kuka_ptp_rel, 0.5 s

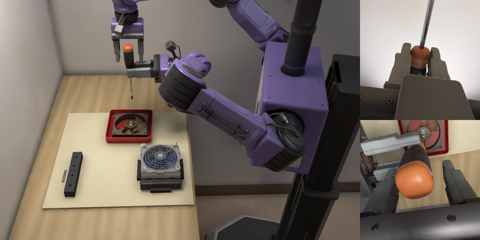R joints 135 3 54 57 2 -115 154, 549 -31 312, 0 2 -100, 97 25 0, 62. L joints 122 6 69 110 -96 -130 -16, 538 -8 277, 97 25 -7, -25 97 1, 27. Torso joints 712. Camera 183 993 948, 15 -76 -64, -98 -21 2

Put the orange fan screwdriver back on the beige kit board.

R: PTP_REL {A1 -0.10, A2 5.71, A3 -1.42, A4 0.40, A5 -1.89, A6 -2.28, A7 -3.73}
L: PTP_REL {A1 -0.42, A2 4.32, A3 0.77, A4 -2.55, A5 15.79, A6 0.24, A7 13.18}
L: GRIP(0.0)
SET_torso({t1 -1.4})
